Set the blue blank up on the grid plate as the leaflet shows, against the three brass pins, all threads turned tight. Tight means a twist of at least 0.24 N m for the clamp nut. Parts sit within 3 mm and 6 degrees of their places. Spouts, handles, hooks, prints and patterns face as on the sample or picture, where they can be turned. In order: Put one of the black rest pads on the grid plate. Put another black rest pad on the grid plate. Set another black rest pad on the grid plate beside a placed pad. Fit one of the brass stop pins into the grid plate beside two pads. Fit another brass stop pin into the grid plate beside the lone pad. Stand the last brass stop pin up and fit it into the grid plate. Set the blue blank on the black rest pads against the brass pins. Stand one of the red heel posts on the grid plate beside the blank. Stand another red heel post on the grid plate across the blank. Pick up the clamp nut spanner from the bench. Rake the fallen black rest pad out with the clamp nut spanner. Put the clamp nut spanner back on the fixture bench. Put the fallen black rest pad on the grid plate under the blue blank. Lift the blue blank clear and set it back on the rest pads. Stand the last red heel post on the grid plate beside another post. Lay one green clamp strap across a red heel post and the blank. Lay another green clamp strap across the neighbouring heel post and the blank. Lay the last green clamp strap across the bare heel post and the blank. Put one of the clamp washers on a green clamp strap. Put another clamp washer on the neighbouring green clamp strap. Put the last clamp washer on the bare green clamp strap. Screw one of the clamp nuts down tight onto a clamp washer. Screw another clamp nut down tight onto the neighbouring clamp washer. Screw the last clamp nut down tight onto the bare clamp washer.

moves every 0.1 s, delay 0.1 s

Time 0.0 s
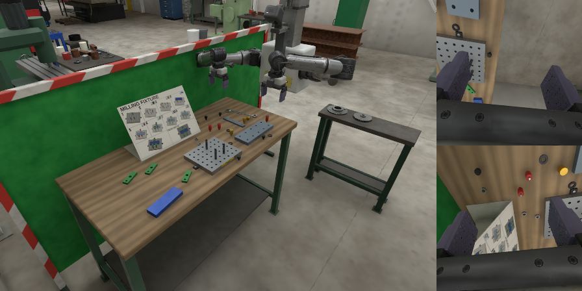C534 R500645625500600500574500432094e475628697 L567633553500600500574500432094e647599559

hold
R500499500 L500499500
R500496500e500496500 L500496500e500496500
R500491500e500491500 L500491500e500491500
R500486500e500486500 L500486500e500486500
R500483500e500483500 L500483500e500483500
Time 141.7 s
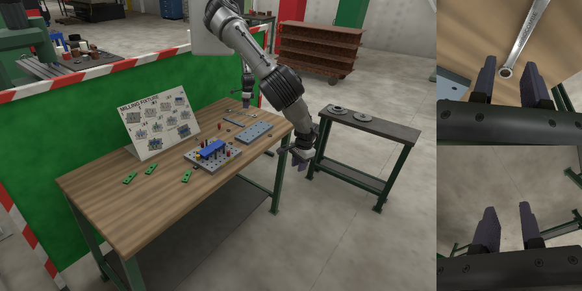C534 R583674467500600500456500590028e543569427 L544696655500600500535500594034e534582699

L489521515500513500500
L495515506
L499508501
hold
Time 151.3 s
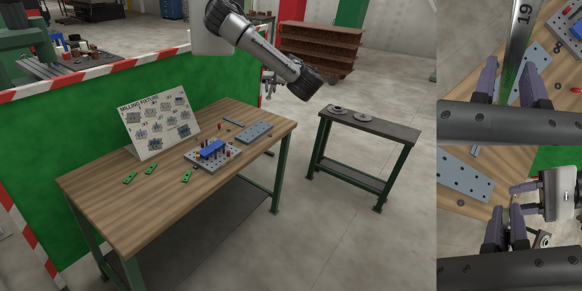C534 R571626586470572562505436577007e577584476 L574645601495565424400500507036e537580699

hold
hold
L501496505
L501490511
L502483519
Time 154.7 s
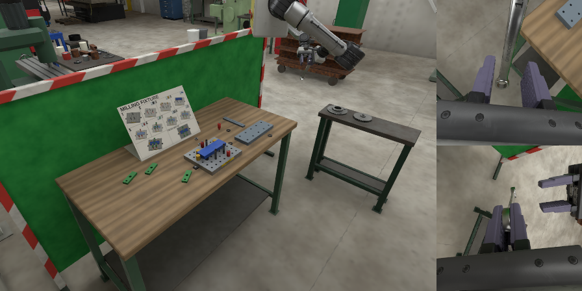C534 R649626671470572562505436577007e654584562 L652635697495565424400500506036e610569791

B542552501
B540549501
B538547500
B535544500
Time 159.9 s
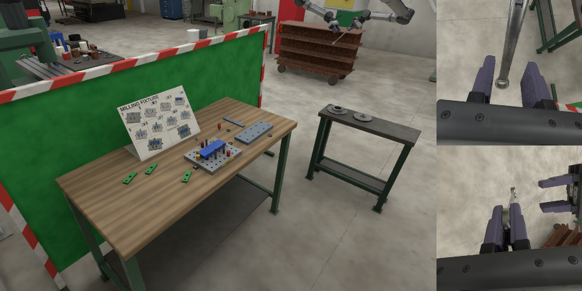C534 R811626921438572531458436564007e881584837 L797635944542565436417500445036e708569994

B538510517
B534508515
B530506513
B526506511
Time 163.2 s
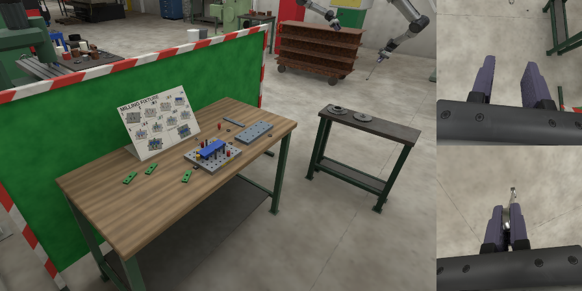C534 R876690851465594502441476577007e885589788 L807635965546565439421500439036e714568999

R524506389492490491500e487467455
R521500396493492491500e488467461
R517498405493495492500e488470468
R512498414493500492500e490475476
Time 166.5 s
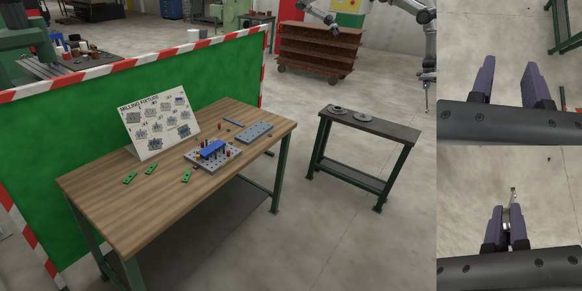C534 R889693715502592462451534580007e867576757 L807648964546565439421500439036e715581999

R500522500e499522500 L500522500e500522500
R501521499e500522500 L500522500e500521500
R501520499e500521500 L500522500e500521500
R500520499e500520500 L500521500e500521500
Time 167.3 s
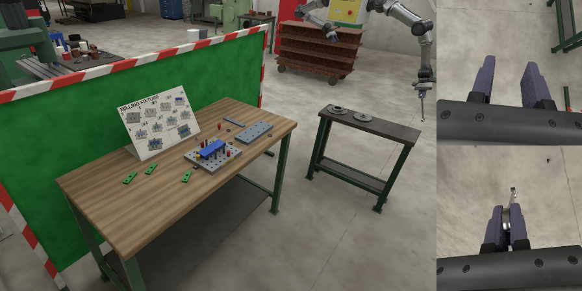C534 R889712715502592462451534580007e867594757 L807667965546565439421500439036e715600999

R500519500e500519500 L500519500e500519500
R501518499e500518500 L500518500e500519500
R501519499e501519500 L500519499e500519500
R500519500e501519500 L500520500e500520500
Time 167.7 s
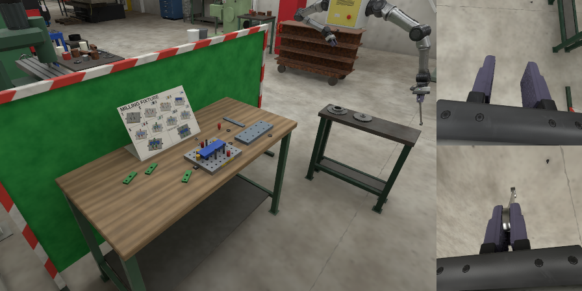C534 R889720715502592462451534580007e867603757 L807675964546565439421500439036e715608999

R500519500e500519500 L500519500e500520500
R500519499e500519500 L500519500e500520500
R500521499e499521500 L500522500e501521500
R501520500e500521500 L500522500e501521500
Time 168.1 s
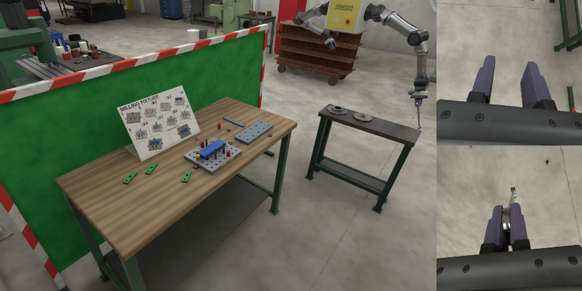C534 R889729714502592462451534580007e867612757 L807684965546565439421500439036e715617999

R501520500e500520500 L501520500e500520500
R501519499e500519500 L500519500e500520500
R500519499e501519500 L500519499e500520500
R500519500e501519500 L500520499e500520500
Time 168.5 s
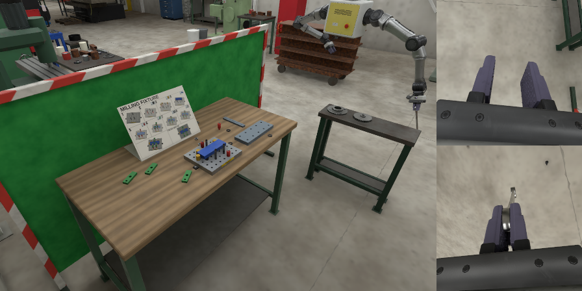C534 R889738714502592462451534580007e867620757 L807692964546565439421499439036e715626999

R501519500e500519500 L500519500e500519500
R500519500e500519500 L500519500e500519500
R500518499e500518500 L500519500e500519500
R500518499e500518500 L500519500e500519500
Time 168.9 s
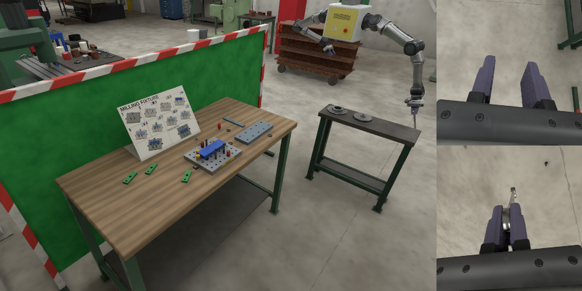C534 R889746715502592462451534580007e867629757 L807701964546565439421500439036e715634999

R501518499e501518500 L500519500e500519500
R501519500e500519500 L500520500e500520500
R501520500e500520500 L500520500e500520500
R500520499e500520500 L500520500e500520500
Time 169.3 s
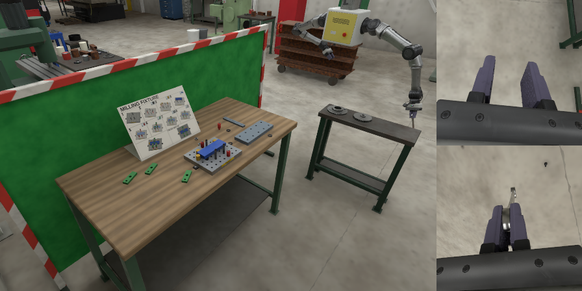C534 R889755715502592462451534580007e867637757 L807709965546565439421500439036e715643999

R500520500e500520500 L500520500e500520500
R500519500e500519500 L501519500e500520500
R500519500e500519500 L501520500e501520500
R500518499e500518500 L500519499e500519500
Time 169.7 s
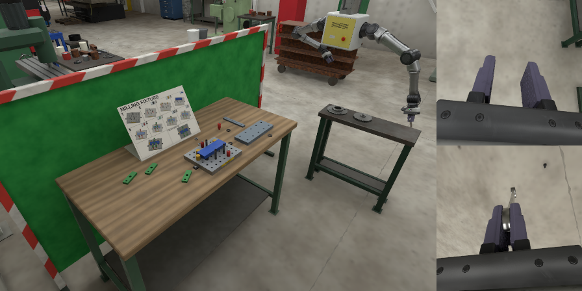C534 R889763715502592462451534580007e867646757 L808718965546565439421500439036e715651999

R501518499e500518500 L500518500e500518500
R501518499e500519500 L500519500e500519500
R501518500e500518500 L500519500e500519500
R500518500e501518500 L500519500e500519500
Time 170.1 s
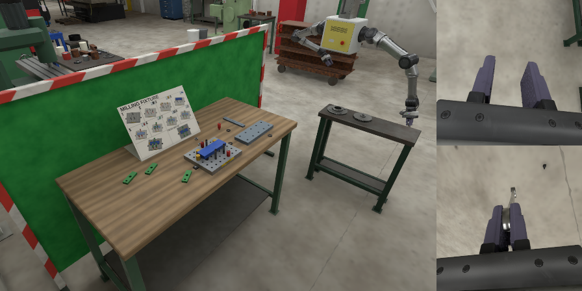C534 R889772715502592462451534580007e867654757 L808726965546565439421500439036e715659999

R500517500e501517500 L500518500e500518501
R500516500e502515499 L500516500e500517501
R500513499e503512499 L500513500e499515501
R501509499e502509500 L500510499e499512501
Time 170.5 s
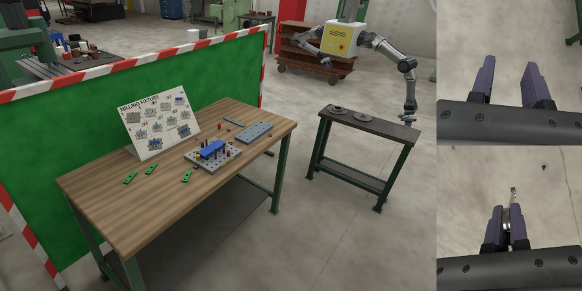C534 R889779715502592462451534580007e867661757 L807733965546565440421499439036e714667999

R501505500e501505500 L500506499e500507500
R501502500
hold
hold
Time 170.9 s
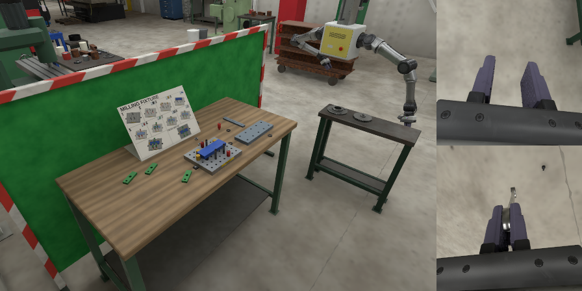C534 R889780715502592462451534580007e868662757 L807735965546565440421500439036e714668999

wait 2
R500502499 L501502500
R500505500e500506500 L501505500e500506500
R500509500e501509500 L500510500e500510500
R501513500e501513500 L500514500e500514500
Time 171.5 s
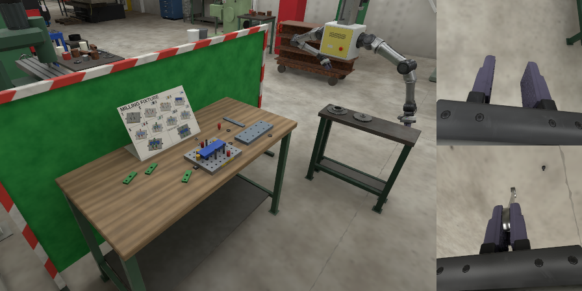C534 R889782715502592462451534580007e868664757 L808736964546565439421500439036e714671999

R501516499e500517500 L500516500e500517500
R500520499e499521500 L500520500e500520500
R500524499e498525500 L500524500e501522500
R500526500e497527501 L500526500e501524500
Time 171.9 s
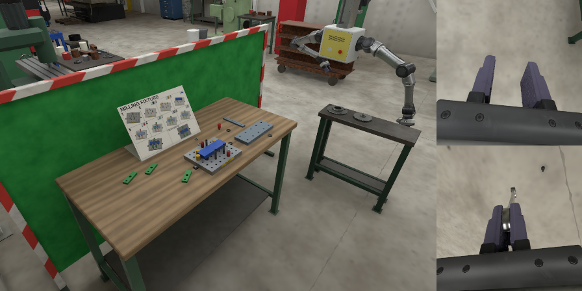C534 R889790714502592462451534580007e867673757 L807744965546565439421499439036e715679999

R501524500e498525500 L500524500e500523499
R501520499e500521500 L500521500e500521500
R500519499e501519500 L500521499e500520500
R500520499e500520500 L500521500e500520500
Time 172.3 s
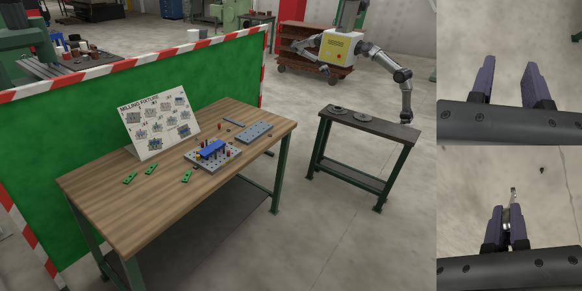C534 R889800715502592462451534580007e867683757 L807754965546565439421500439036e715689999

R501519500e501519500 L500520500e500520500
R500520500e500520500 L500520500e500520500
R501519499e500520500 L500519500e500520500
R500519499e500519500 L500519500e500520500
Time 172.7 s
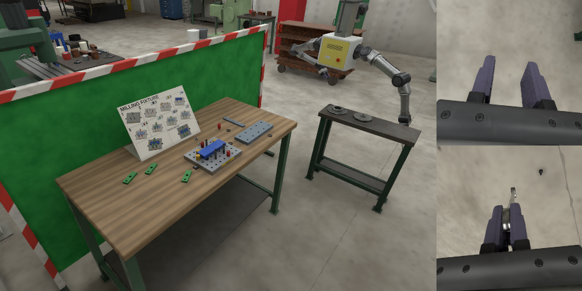C534 R889809715502592462451534580007e867692757 L807763965546565440421500439036e715698999

R500520499e500520500 L500521500e500520500
R500520500e500521500 L500521500e500521500
R501519500e500520500 L500520499e500520500
R501519500e500519500 L500519499e500519500
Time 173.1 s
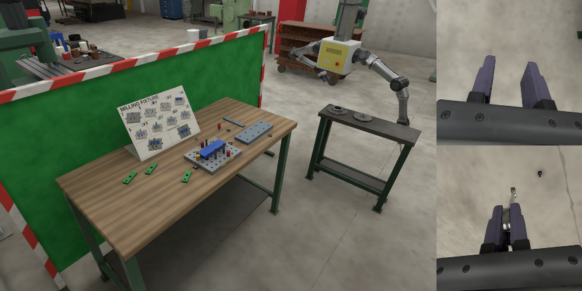C534 R889817715502592462451534580007e867701757 L807772965546565439421500439036e715706999

R501519499e500519500 L501519500e500519500
R500519499e501519500 L500519500e500519500
R500518500e501518500 L500519500e500519500
R500518500e500518500 L500519500e500519500
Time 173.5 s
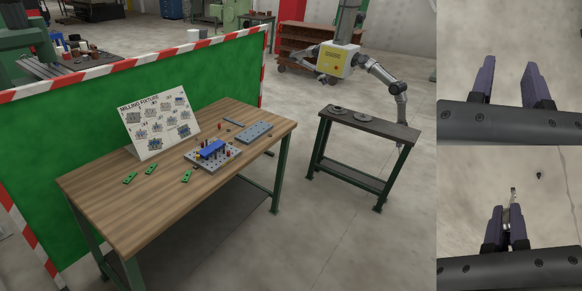C534 R889826715502592462451534580007e867709757 L807780964546565439421500439036e715715999

R501518499e500518500 L500519500e500519500
R501519499e500520500 L500520500e500520500
R500518500e500518500 L500519500e500519500
R500517500e500517500 L500517500e500518500
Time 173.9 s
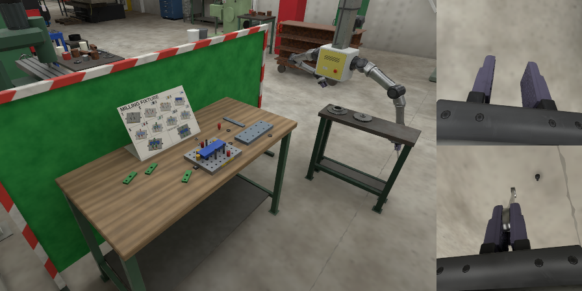C534 R889834715502592462451534580007e867718757 L807789965546565439421500439036e715723999

R501518499e500518500 L500518500e500518500
R501519499e500519500 L500519499e500519501
R500520500e500521500 L501521499e500521500
R500519500e500519500 L500519500e500520500
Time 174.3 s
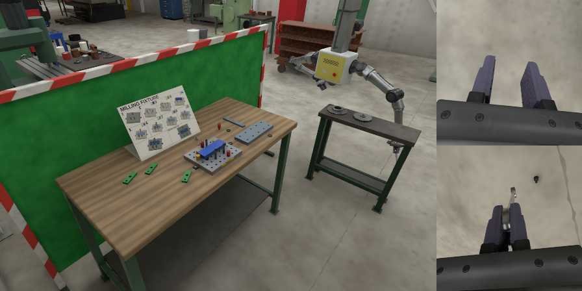C534 R889842715502592462451534580007e867726757 L807797964546565440421500439036e715731999

R500518499e501518500 L500519500e500519500
R500519499e501519500 L500519500e500519500
R501519500e500519500 L500519500e500520500
R501517500e501516499 L500517500e500518501
